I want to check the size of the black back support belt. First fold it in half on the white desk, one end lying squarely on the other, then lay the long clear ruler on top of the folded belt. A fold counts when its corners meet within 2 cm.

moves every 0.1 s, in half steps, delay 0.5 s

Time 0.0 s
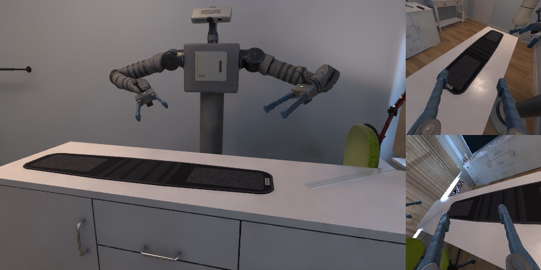C515 R443555531536537414411542481124e367520651 L570548493418553481477500597124e651524583

hold
R496502498501502498500
R482508491504508495500
R456520475511518489500
R422534457519530480500
R387548443528544468500e499500482
R351558432535560458500e497500477
R317564429539576447500e499502471
R292566432539590438500e500506470
R273566441537602427500e501508466
R262560453534612419500e501506461
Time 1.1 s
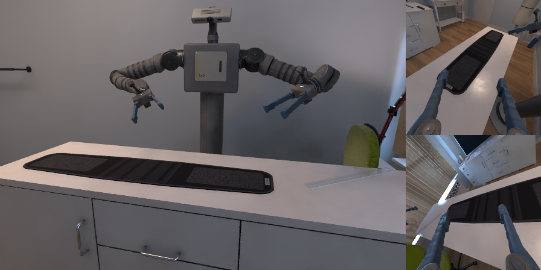C515 R437558528531540413412547491124e367521651 L570548493418553481477500597124e651524583

R262552469530620413500e500506457
R270544485525626409500e501504455
R286534500517628405500e500500452
R308524514512628408500e499496454
R335514523507624410500e501494455
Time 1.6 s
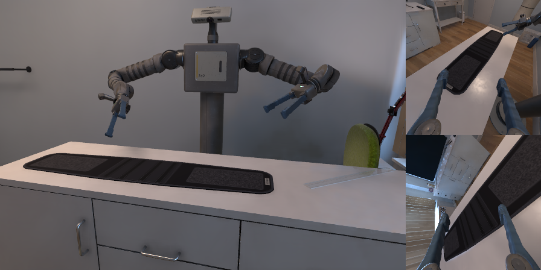C515 R400571514504555417447572546124e367521645 L570548493418554481477500597124e651524583

R362504525504616413500e500492457
R388498525501606420500e501490461
R413492522499594428500e499488465
R434488518497580438500e500488470
R451488514496564451500e501490477
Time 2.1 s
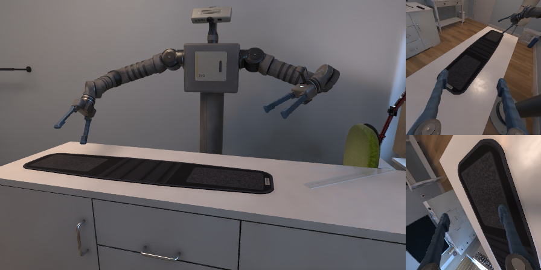C515 R354580512481574436549564559124e367521636 L570548493418554481477500597124e651524583

R466490510497546464500e501492483
R480494507498528478500
hold
R496498500500506496500
hold
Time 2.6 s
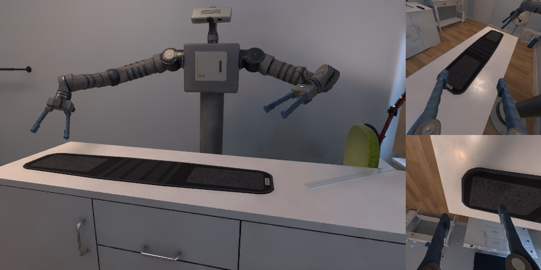C515 R330580517485585450598517500124e367519629 L570548493418554481477500597124e651524583

R500500500
hold
hold
R498514495500500500489
R496528488500500500469
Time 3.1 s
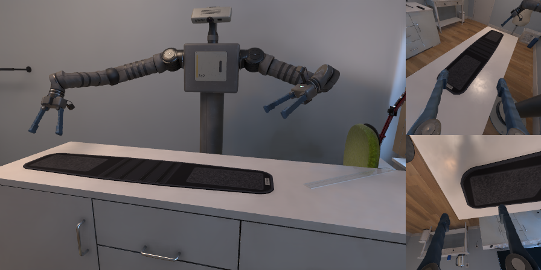C515 R326578518489587451598500479124e367518626 L570548493418553481477500597124e651524583

R496548479
R492562473500500500460
R491572468500500500460
R492574466499500502460
R492568473
R494560478499500502491
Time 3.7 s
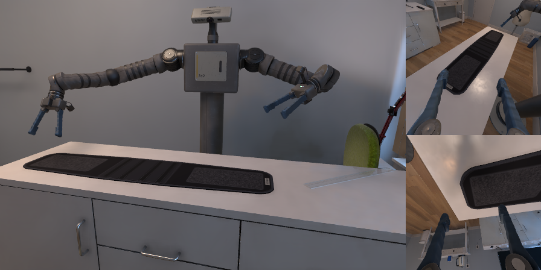C515 R326581517489587451598500478124e367519625 L570548493418553481477500597124e651524583

R495550485
R498542488
R499536493
R499534497502502501492
R503526499
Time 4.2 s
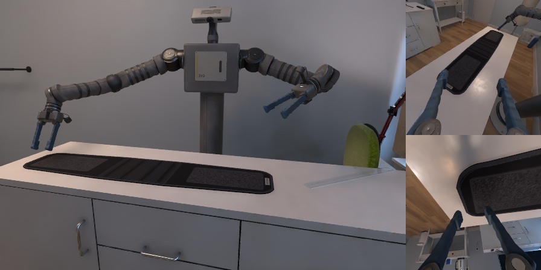C515 R324595511490587451598500479056e372527615 L570548493418554481477500597124e651524583

R507514499500502500492
R512508498
R512508498500500500490
R513508499
R513508499502500501490
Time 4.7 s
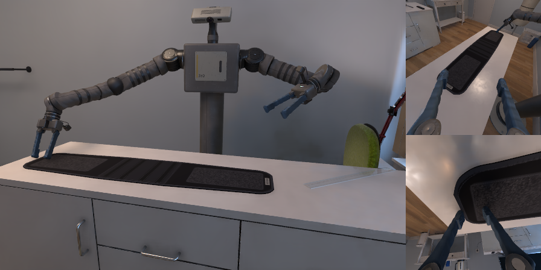C515 R323603509490587451598500479048e376531609 L570548493418554481477500597124e651524583

R513508499502500501490
R512508498502500501492
R513508499
R513506499
hold
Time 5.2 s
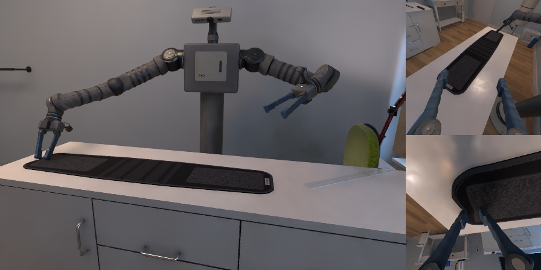C515 R325604508489586451598500478025e376532610 L570548493418553481477500597124e651524583

hold
hold
R504506502500500500494
R504506502500500500494
R502506501500500500494
